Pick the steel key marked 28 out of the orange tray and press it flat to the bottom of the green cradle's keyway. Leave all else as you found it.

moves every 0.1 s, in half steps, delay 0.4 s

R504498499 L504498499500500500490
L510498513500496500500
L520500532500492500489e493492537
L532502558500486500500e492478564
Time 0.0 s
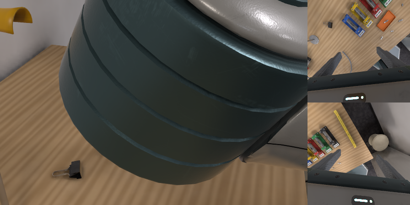C531 R560559481500600500582500557128e642506461 L517565370500600500582500557128e509514287

L543508581500484500489
L551516596500482500500
L556524602500482500490
R502498498 L556532602502482500500
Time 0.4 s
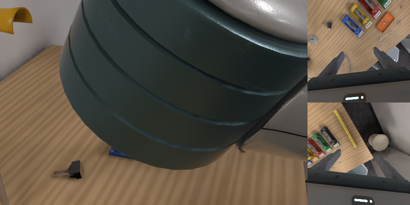C531 R560559481500600500582500557128e642506461 L519566374500600500580500560107e508512291

L553540598502482500489e510466608
L551550594502482500500
R504498497 L548560590502482500489
L545570583502482500500
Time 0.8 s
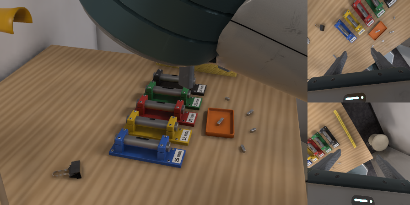C531 R560559481500600500582500557128e642505461 L527569390500600499573501568086e509505307

L540582573502482500490
L534590560502484500500e503518582
L526594547502484500500e501522570
L518588532502482502500
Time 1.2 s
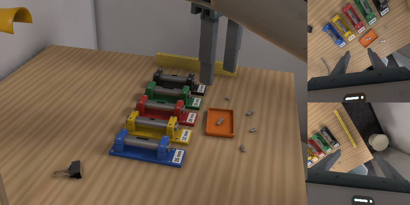C531 R560559481500600500582500557128e642505461 L535578405500600499566501575064e510501324

L513574519502482502500
L509554509502484500500
L504536503502488500500e490528513
L504520499502492500500e489526508
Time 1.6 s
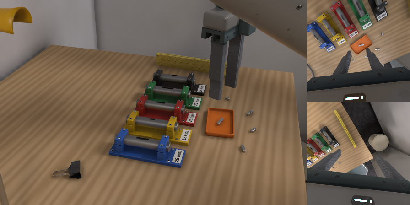C531 R560559481500600500582500557128e642506461 L539593414500600499558501581054e511504337

L502510500
hold
hold
hold
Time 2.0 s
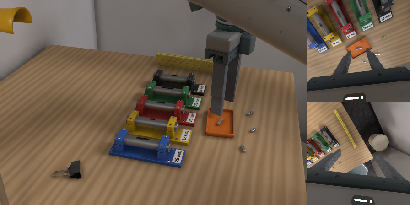C531 R560559481500600500582500557128e642506461 L540601415500600500552500585054e509508340

hold
hold
L504496499
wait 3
L504500497500500500485
L502516500
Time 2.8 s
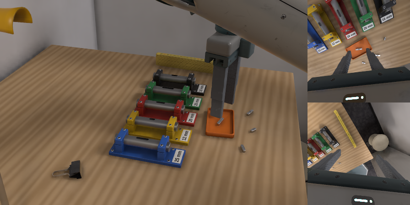C531 R560559481500600500582500557128e642505461 L540602415500600500551500586054e509509339

L500532500
L500542500500502500500
L500540500
L502528500
L502518500
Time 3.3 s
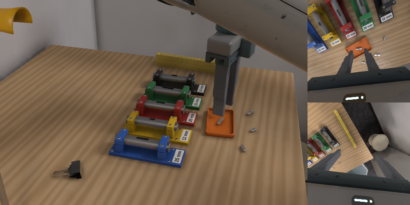C531 R560559481500600500582500557128e642505461 L540603415500600500551500586039e508510340

hold
hold
L502500500
L502500500500500500461
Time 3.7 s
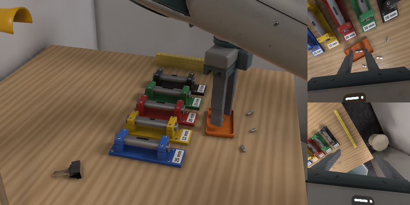C531 R560559481500600500582500557128e642505461 L539609415500600500552500585039e507513341

hold
hold
hold
hold
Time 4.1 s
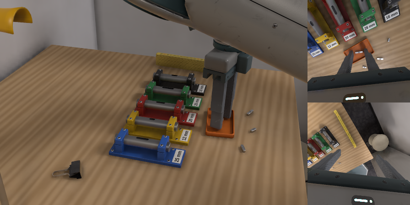C531 R560559481500600500582500557128e642505461 L539610415500600500552500585039e507513342

hold
L502484500500506502500
L500470502500512502500
L497454506500524502500
L489446511498534502500e508482499
L482444517498542502500e508484503
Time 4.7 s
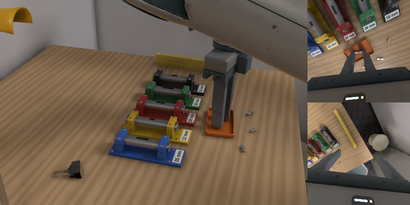C531 R560559481500600500582500557128e642505461 L539610415500600500553500585027e507513342

L475448524499546504500e507488507
L468456530501548504500e503496510
L462462533501548504500
L461470537503548504500
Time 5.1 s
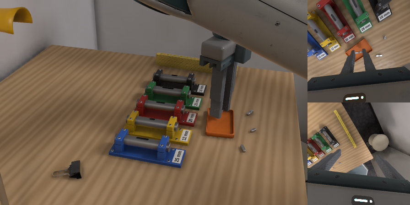C531 R560559481500600500582500557128e642506461 L538602417499600500566500575027e508511341

L459476540503546504500
L457482540503546504500
L455486540503548504500
L453490543503548504500
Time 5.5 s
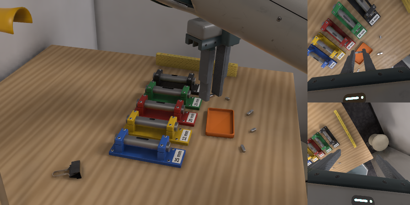C531 R560559481500600500582500557128e642505461 L532596422498600501584502555027e509510342

L453496543503548504500e501518526
L455500542503548504500
L455504542503548504500
L455508540503548504500
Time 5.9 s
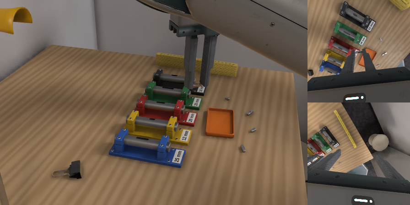C531 R560559481500600500582500557128e642505461 L524594428497600503595502531027e508513344

L457516538504546503500
L466522533504546503500
L475528525504544503500
L486526514503534504500e496524513
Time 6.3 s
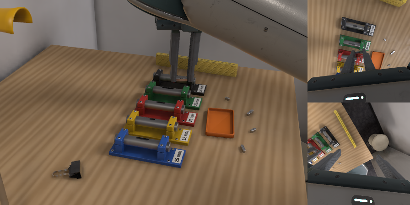C531 R560559481500600500582500557128e642506461 L517594434497600504600503508027e508515347

L493520507502522502500e497516508
L500512502e499508506
hold
hold
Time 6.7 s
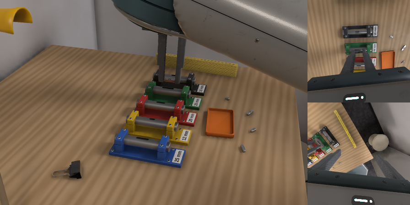C531 R560559481500600500582500557128e642505461 L511599440497600507598505480027e507521350

hold
hold
L502502498
L502506498
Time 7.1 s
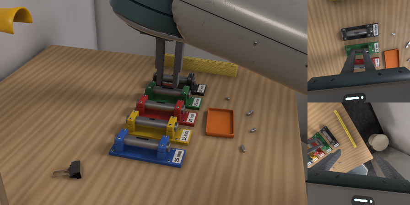C531 R560559481500600500582500557128e642505461 L511601440497600508597505475027e507521350

L502508500
L502506500
L502504498
hold
L503500496
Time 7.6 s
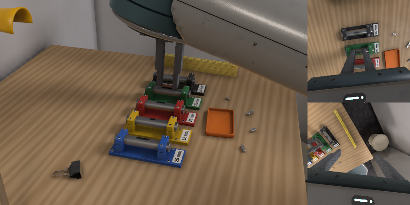C531 R560559481500600500582500557128e642505461 L511602440497600508597505476027e507522350

L505502495
L505502495496502499500
L506502497490502497500
L506504497485502496500
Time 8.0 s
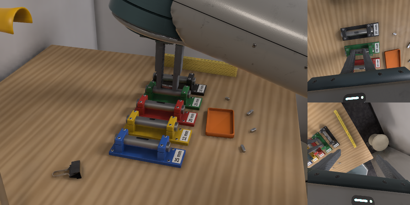C531 R560559481500600500582500557128e642505461 L510602440497600508597505476027e506522350

L506504497485500496500
L504504499489498495500
L504504499
L502504500
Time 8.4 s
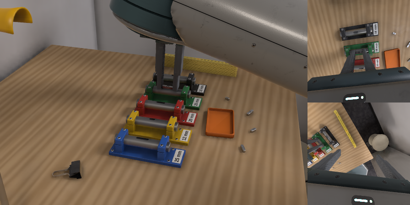C531 R560559481500600500582500557128e642505461 L511602440498600504597503475027e507523353

hold
hold
hold
L502500500
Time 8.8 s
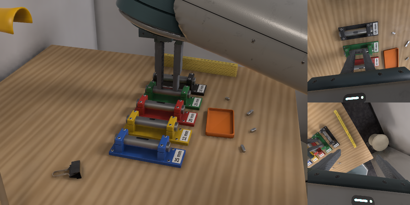C531 R560559481500600500582500557128e642505461 L511603440500600500597500475027e508523355

L502498500500500500510
L502498500500500500509
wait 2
L502496500
L502490500
